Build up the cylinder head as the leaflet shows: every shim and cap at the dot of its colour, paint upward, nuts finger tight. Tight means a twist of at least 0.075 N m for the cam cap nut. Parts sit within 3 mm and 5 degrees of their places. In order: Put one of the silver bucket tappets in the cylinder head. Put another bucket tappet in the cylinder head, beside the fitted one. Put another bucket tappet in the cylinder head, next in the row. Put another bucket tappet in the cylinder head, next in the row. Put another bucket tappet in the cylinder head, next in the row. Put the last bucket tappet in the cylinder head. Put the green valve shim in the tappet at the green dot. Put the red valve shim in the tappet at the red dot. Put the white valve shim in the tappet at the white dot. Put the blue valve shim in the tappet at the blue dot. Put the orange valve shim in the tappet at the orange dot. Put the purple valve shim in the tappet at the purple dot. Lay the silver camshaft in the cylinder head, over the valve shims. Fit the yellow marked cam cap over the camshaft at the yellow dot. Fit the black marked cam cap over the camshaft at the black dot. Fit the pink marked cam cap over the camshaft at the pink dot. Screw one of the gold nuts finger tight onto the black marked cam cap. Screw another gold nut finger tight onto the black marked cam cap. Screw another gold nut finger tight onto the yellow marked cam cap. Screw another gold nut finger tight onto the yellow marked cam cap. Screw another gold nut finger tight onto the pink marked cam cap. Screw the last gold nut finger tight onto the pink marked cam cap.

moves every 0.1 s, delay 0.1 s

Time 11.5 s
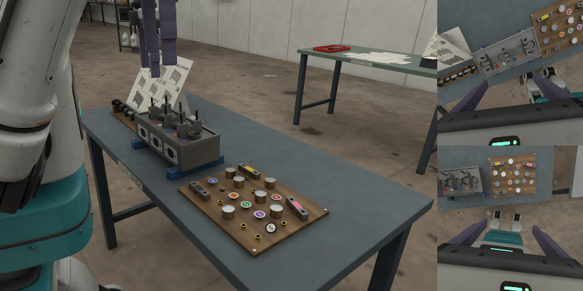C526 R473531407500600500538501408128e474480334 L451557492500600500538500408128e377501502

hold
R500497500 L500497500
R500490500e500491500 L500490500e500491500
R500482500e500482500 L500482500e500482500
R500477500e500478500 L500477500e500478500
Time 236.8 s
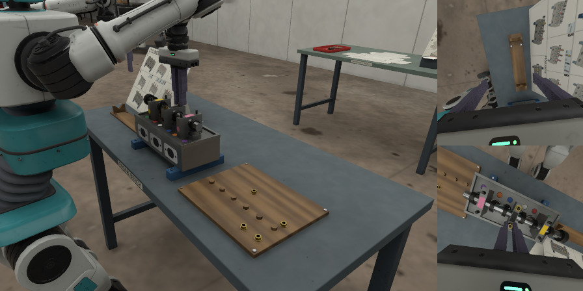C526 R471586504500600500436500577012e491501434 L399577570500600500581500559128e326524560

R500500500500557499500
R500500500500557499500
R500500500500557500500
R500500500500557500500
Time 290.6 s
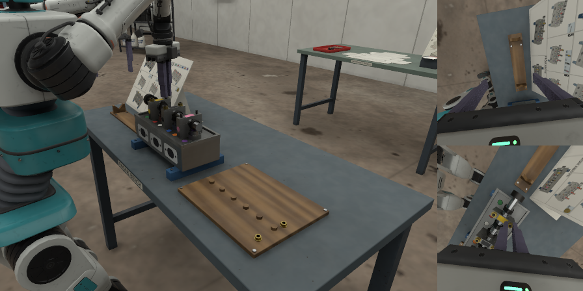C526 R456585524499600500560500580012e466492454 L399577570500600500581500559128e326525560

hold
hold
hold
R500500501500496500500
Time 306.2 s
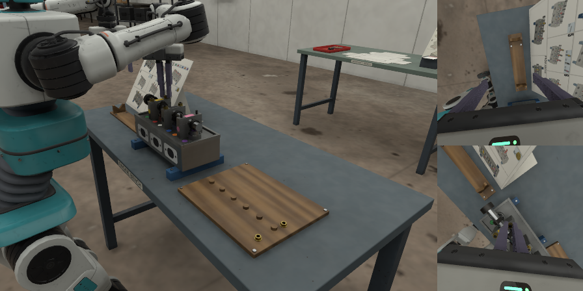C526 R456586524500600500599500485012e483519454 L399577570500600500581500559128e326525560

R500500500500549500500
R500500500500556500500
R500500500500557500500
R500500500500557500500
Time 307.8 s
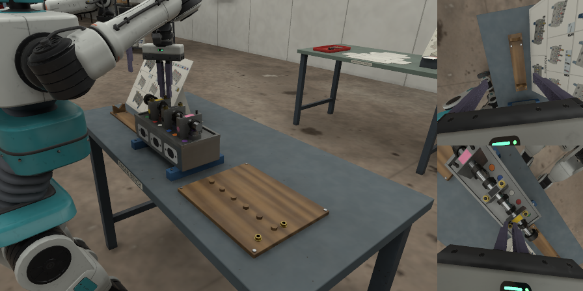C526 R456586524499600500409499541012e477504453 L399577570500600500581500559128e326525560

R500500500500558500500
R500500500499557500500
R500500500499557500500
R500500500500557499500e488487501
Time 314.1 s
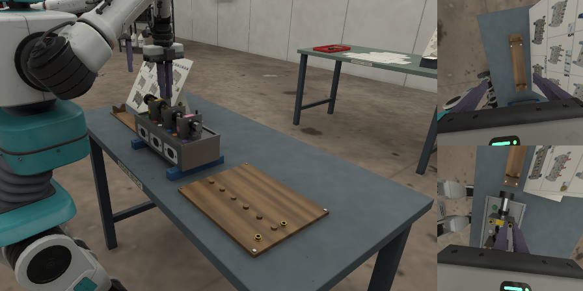C526 R457586524500600500577500563014e467493454 L399577570500600500581500559128e326524560

hold
R500500500500501500510
R500500500500501500509
R500500501500500500500
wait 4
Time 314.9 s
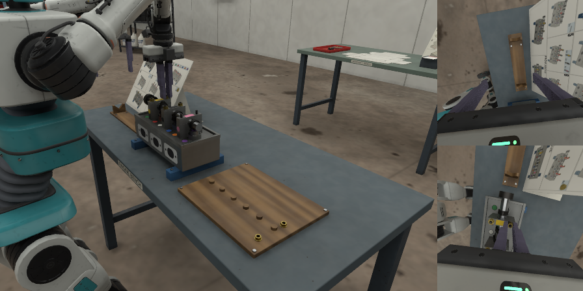C526 R457586524500600500578500563014e467493454 L399577570500600500581500559128e326524560

hold
hold
hold
R500492499
R501483497500499500500
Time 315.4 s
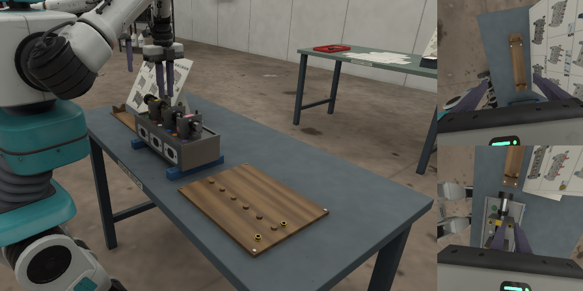C526 R457586524500600500578500563023e467493454 L399577570500600500581500559128e326524560

R505481489500495500500
R510486478500489500500
R518492466500483500500
R522498458500478500500
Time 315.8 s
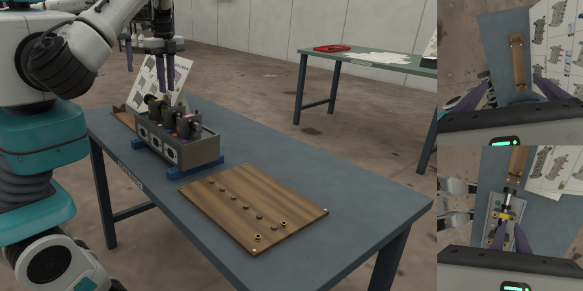C526 R459579519500600500572500569023e470489448 L399577570500600500581500559128e326524560

R523500454499476500500
R524500452499476500500e523495457
R524500452499476500500e524499454
R524500452499476500500e529511452
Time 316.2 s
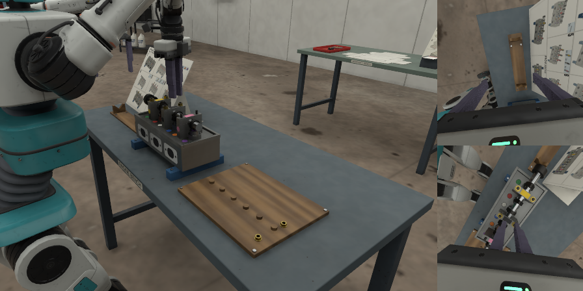C526 R470579497500600501539499592023e484485424 L399577570500600500581500559128e326525560

R524502453499476500500e528516451
R524506453499476500500e525521450
R524508453499475500500e522526450
R524511453499475500500e517528451
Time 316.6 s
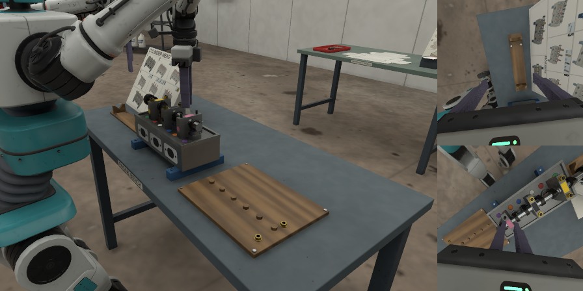C526 R481580476500600501503499600023e496495401 L399577570500600500581500559128e326525560

R523514454499476500500e514533451
R523516455499476500500e510536452
R523518456499476500500e505539453
R522519456499476499500e498536454
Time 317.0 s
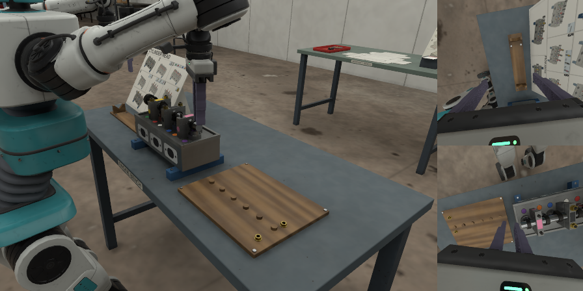C526 R491586456499600501466499594023e500511379 L399577570500600500581500559128e326524560

R522519455499476499500e492535454
R522518456499476500500e488537456
R523518456499476500500
R523519455499475500500
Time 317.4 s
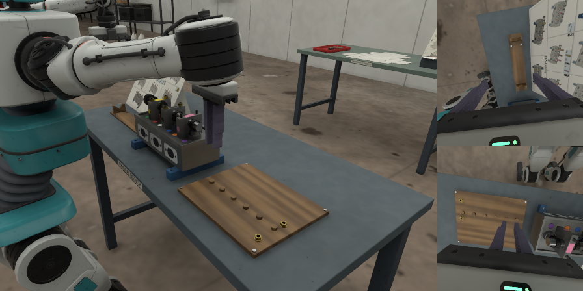C526 R500594439499600501438499578023e497523363 L399577570500600500581500559128e326524560

R523519455499475499500
R523518456500476499500
R523518457500476500500
R522518456499475500500
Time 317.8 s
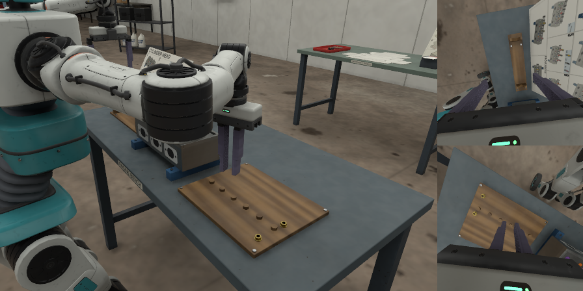C526 R510602419500600501414499550023e486536347 L399577570500600500581500559128e326524560

R522518456499475499500e476520481
R522520457499476499500e478520485
R519525463499480500500
R515529472500484500500
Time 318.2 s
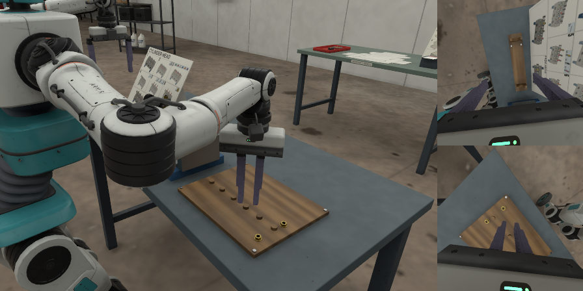C526 R521612397500600500401500512023e474546338 L399577570500600500581500559128e326524560

R509526484500490499500
R503519494e500494499
R501510499
R500503500
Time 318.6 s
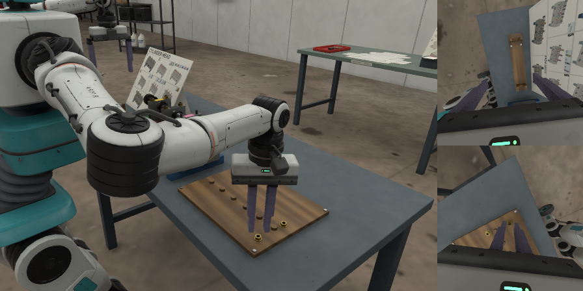C526 R524622391500600500400500500023e473545337 L399577570500600500581500559128e326525560

R500500500500500500500
R500500500
hold
hold
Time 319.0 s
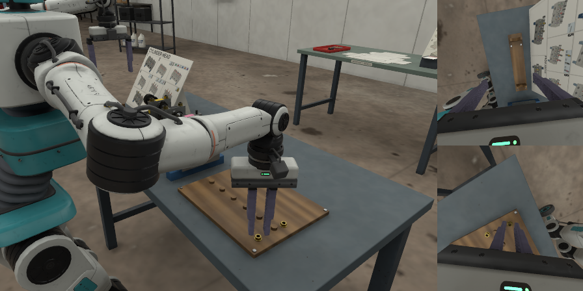C526 R524622391500600500400500500023e473545337 L399577570500600500581500559128e326525560

R500505501500499500500
R500509501
R500511501500499500500e504494502
R501509501e504493502
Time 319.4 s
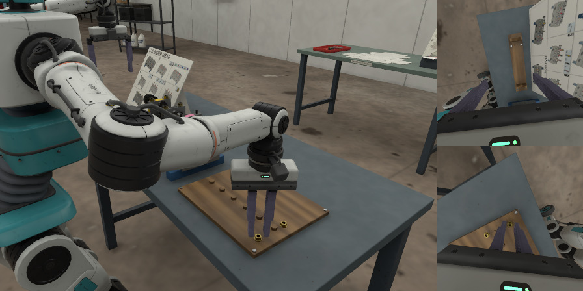C526 R524625391500600500400500499023e474544337 L399577570500600500581500559128e326525560

R500505500
hold
hold
R500500500500500500478
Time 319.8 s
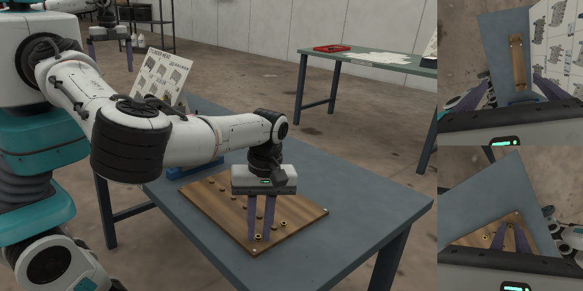C526 R524627391500600500400500499023e474543337 L399577570500600500581500559128e326525560

hold
hold
hold
hold
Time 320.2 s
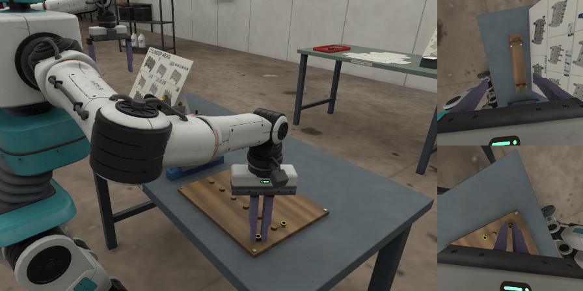C526 R524627391500600500400500499012e474543337 L399577570500600500581500559128e326525560

hold
R500491500
R499482502500498500500
R494474511500489500500
R488470521499478500500
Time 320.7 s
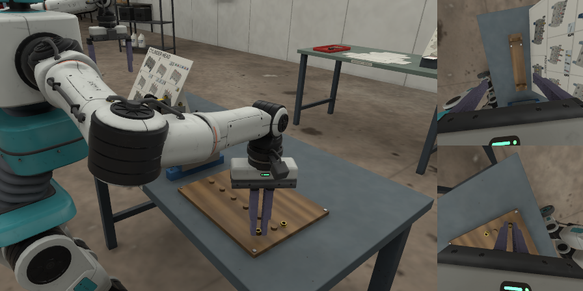C526 R523620393500600501400500491012e474543337 L399577570500600500581500559128e326525560

R482473530499468500500
R478479537500461501500
R477481540500458501500
R477481540500457501500
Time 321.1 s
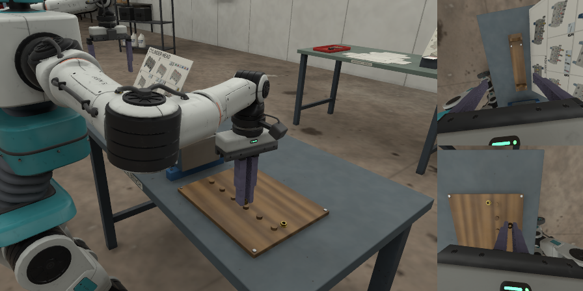C526 R514609409500600500420500440012e480539342 L399577570500600500581500559128e326525560

R477481540500458501500
R476480540500458501500
R476480540501458500500
R477481540501458500500e523480531 Le500500499
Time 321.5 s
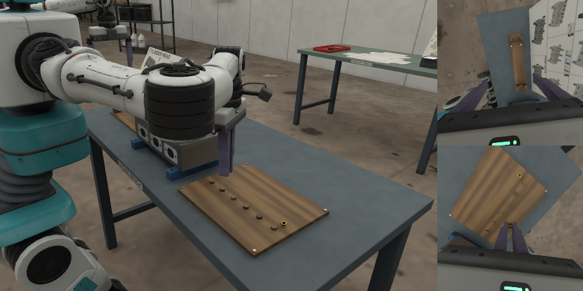C526 R503601426501600500474500404012e491533353 L399577570500600500581500559128e326525560

R477481540500458501500
R478480540500458501500
R476481540500457501500
R476481540501457501500
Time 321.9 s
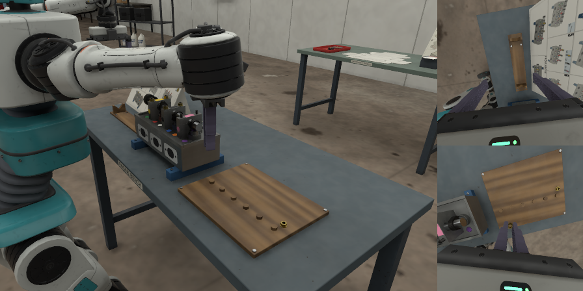C526 R495593442500600499530499405012e498525365 L399577570500600500581500559128e326525560

R477481540501458501500
R477481540500458500500e508479545
R477481541500458500500e505479546
R477482540501458500500e502485544
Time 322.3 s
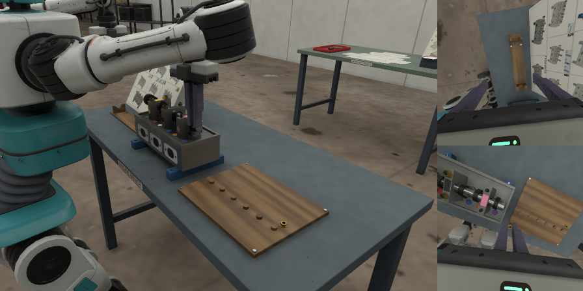C526 R483583462501600499586499449012e504514390 L399577570500600500581500559128e326524560

R478486537501461501500e499489541
R481491533501467501500
R488501522500478500500
R494510510500489500500
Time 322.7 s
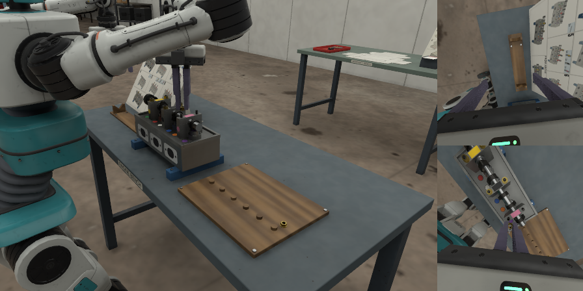C526 R475580476500600499600500496012e503511407 L399577570500600500581500559128e326524560

R499509503501496500500
hold
R500500500
hold
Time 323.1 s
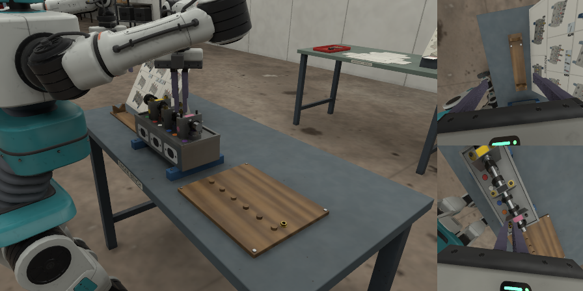C526 R474582477500600500600500500012e503512407 L399577570500600500581500559128e326524560

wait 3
R500503501
R500506501
R500507501
R500507500
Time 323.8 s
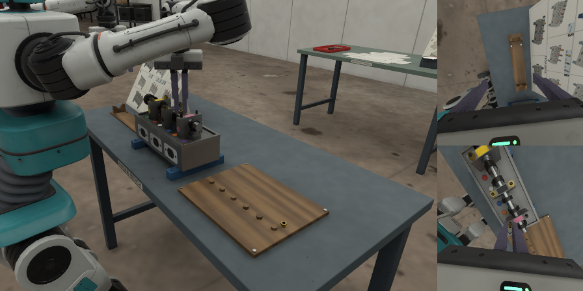C526 R474584477500600500600500500012e503513408 L399577570500600500581500559128e326524560

hold
hold
hold
R500501500500525500500
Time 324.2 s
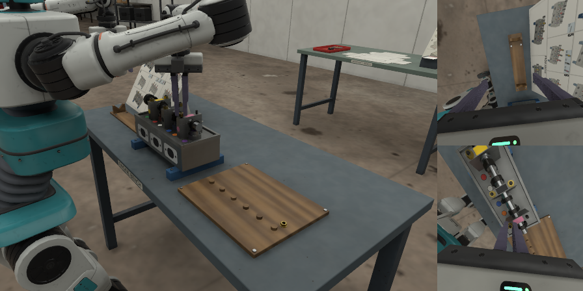C526 R474585477500600500600500500012e504513408 L399577570500600500581500559128e326524560

R500501500500549500500e498492500
R500501500500558500500
R500501500500559500500
R500501500500558500500e497491499
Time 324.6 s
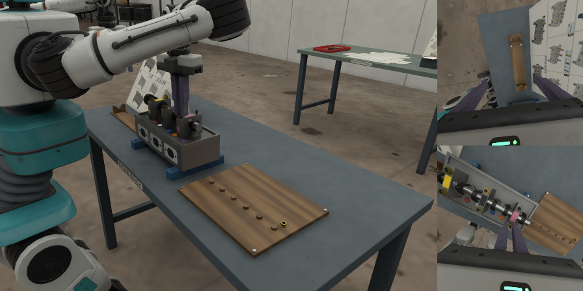C526 R474585477500600500576500435012e503511408 L399577570500600500581500559128e326524560

R500501500500558500500
R500501500500558500500
R500501500500558500500e496490500
R500500500500559500500
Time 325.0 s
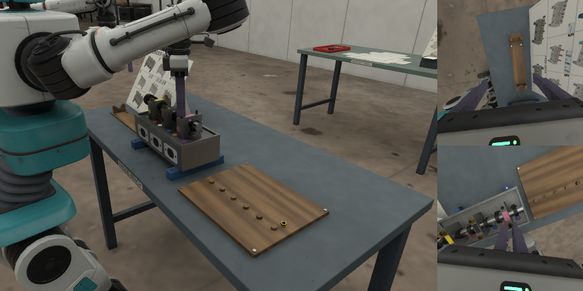C526 R474585477500600500498500400012e502508408 L399577570500600500581500559128e326524560

R500500500500559500500
R500500500500558500500e495489500
R500500500500558499500
R500500500500558499500
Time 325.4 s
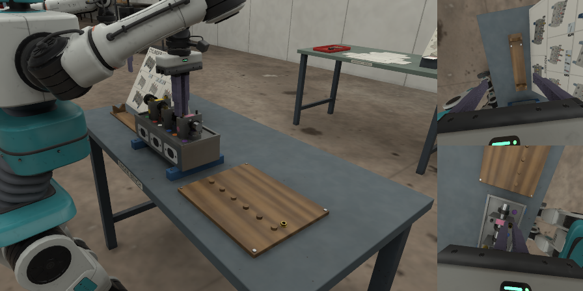C526 R474585477499600500421499439012e500503408 L399577570500600500581500559128e326524560

R500500500500558500500e494488501
R500500501500559500500
R500500501500559499500
R500500500500558499500e491486502
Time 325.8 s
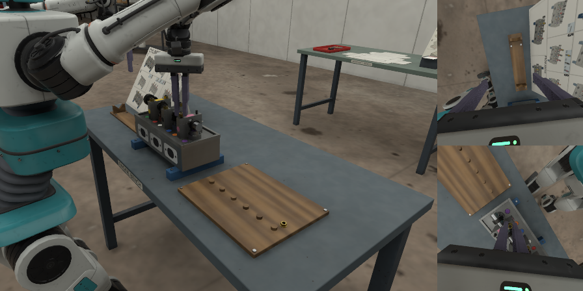C526 R474585477500600500406500534012e497497408 L399577570500600500581500559128e326524560

R500500500500558499500
R500500500500558499500
R500500500500558499500e497495501
R500500500500558500500e500500501
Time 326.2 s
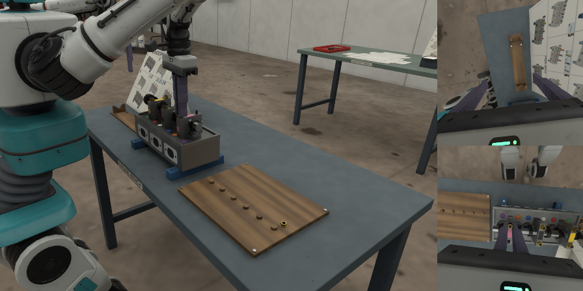C526 R474585477500600500456500590012e494492409 L399577570500600500581500559128e326524560

R500500500500559500500e499499500
R500500500500559500500e500501500
R500500500500555500510
R500500500500534500507e499498501
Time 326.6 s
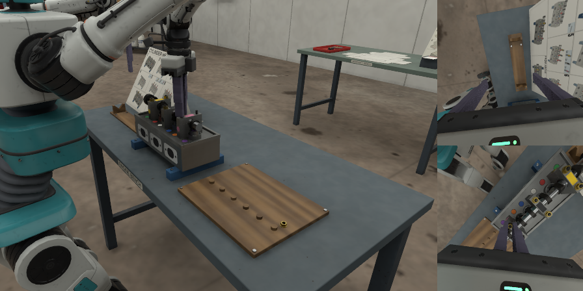C526 R474585477500600500551500586012e493492409 L399577570500600500581500559128e326524560

hold
R500500500500502500500
hold
hold
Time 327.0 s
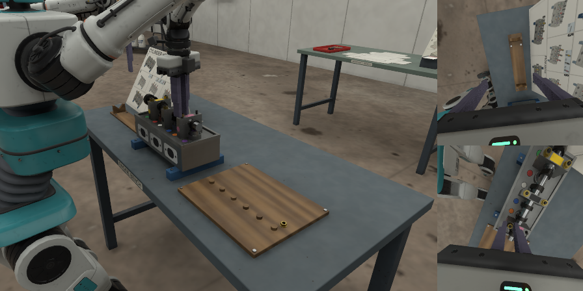C526 R474585477500600500560500580019e493492409 L399577570500600500581500559128e326524560

R500500500500495500500
R500500500500475500500
R500500500500454500500
R501500500500445500500
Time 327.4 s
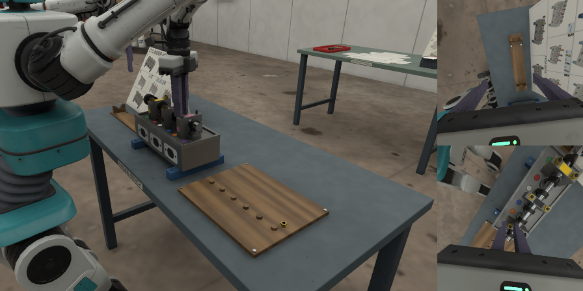C526 R474585477500600500527500596019e495495408 L399577570500600500581500559128e326524560

R500500500500443500500
R500500500500443500500e506511499
R500501500500443500500
R500500500500443500500
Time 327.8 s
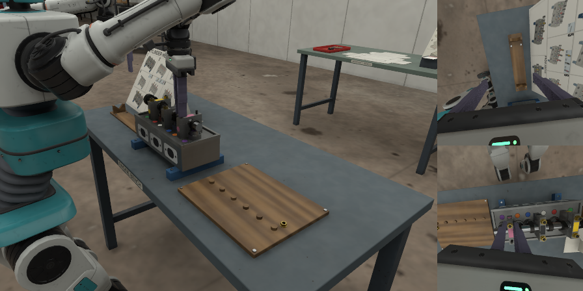C526 R474585477500600500453500588019e498499408 L399577570500600500581500559128e326524560

R500500500500443500500e505510500
R500500500500443500500
R500500500500442500500
R500500500500442500500e504510500
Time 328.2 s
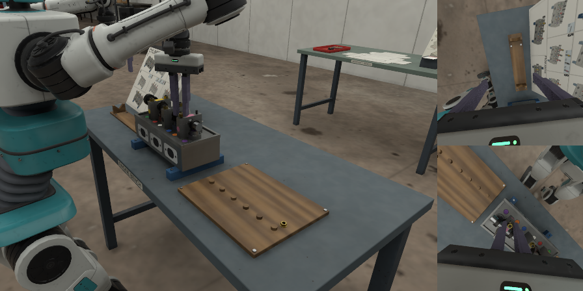C526 R474585477500600500402500521019e500504408 L399577570500600500581500559128e326524560

R500500499500443500500
R500500500500443501500e502506500
R500501500499443500500
R500500500500443500500
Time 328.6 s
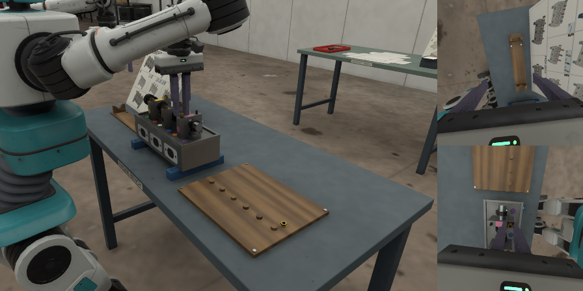C526 R474585477500600500428500430019e502508408 L399577570500600500581500559128e326524560

R500500500500443500500
R500500500500443500500e502507501
R500500500500443500500
R500500500500443500500
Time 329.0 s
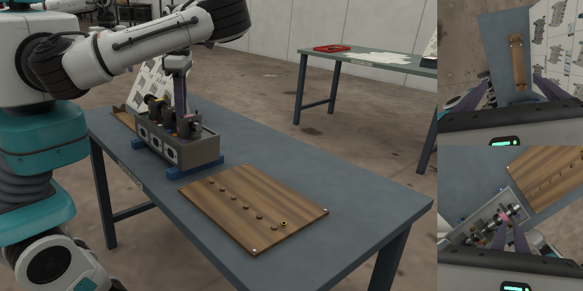C526 R474585477500600500497500400019e503511408 L399577570500600500581500559128e326524560

R500500500500443500500e502506500
R500500500499443500500
R500500500499442500500
R500501500500442500500e501505501
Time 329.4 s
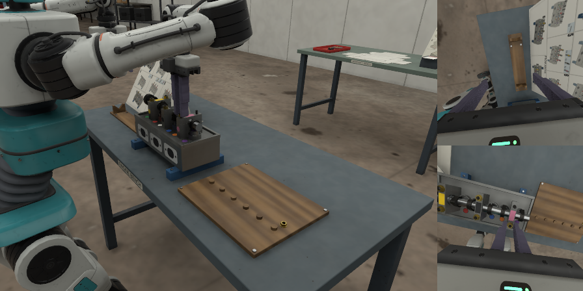C526 R474585477500600500581500442019e504516408 L399577570500600500581500559128e326524560

R500500500500447500481
R500500500500467500500
hold
hold
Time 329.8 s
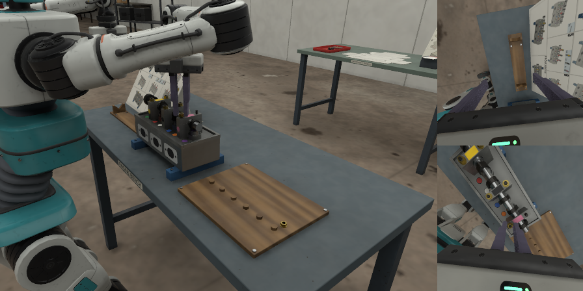C526 R474585477500600500599500489017e505517408 L399577570500600500581500559128e326524560

R500500500500500500500
hold
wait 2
R500500500500524500500
R500500500500549500500
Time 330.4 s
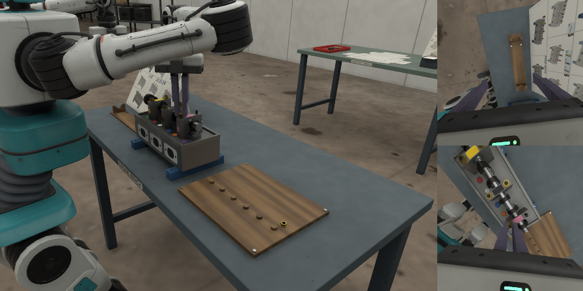C526 R474585477500600500597500475012e505517408 L399577570500600500581500559128e326524560

R500500500500557500500e498493500
R500500500500557500500
R500500500500557500500e497490500
R500500500500557500500
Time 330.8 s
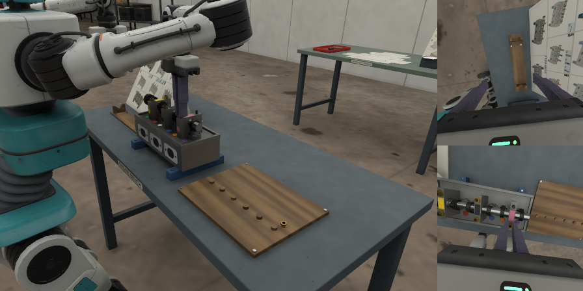C526 R474585477500600500543500410012e504514408 L399577570500600500581500559128e326524560

R500500500500557500500
R500500500500557500500
R500500500500557500500e497491500
R500500500500558500500
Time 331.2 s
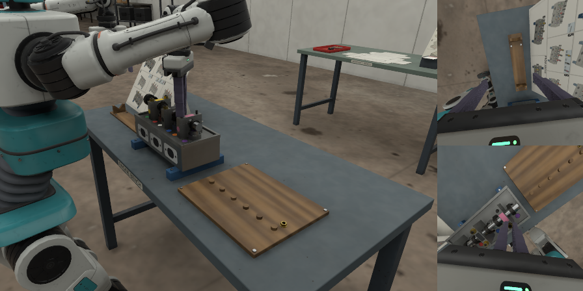C526 R474585477499600500459500409012e503511408 L399577570500600500581500559128e326524560

R500500500500558499500
R500500500500557500500e496490501
R500500500500557500500
R500500500500557500500
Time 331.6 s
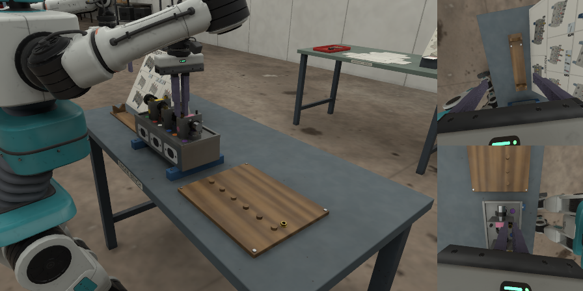C526 R474585477500600500404500473012e501507408 L399577570500600500581500559128e326524560

R500500500500557500500
R500500500500557500500e494488501
R500500500500557500500
R500500500499558500500
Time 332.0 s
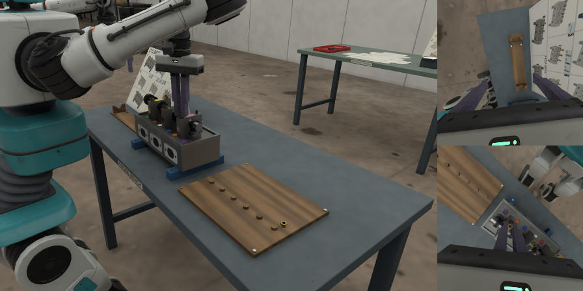C526 R474586477499600500417499556012e500502407 L399577570500600500581500559128e326524560

R500500500499558500500
R500500500500557499500e493487502
R500500500500557499500
R500500500500557500500
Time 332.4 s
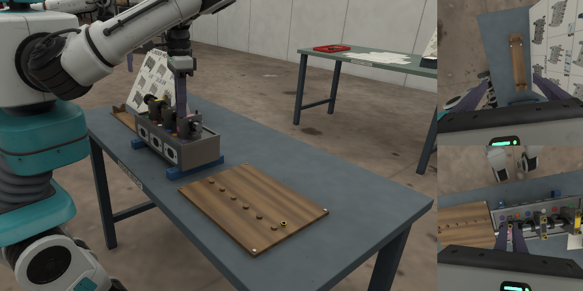C526 R474586477500600500490500600012e497498408 L399577570500600500581500559128e326524560

R500500500500557500500e491485503
R500500500499553500510
R500500500500533500507
R500500500500512500500
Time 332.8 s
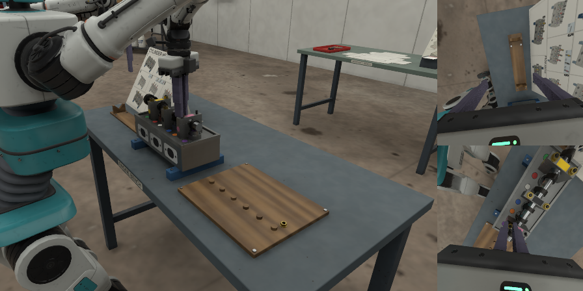C526 R474586477500600500556500583012e494493409 L399577570500600500581500559128e326524560

hold
R500500500500495500500
R500500500500475500500
R500500499500454500500
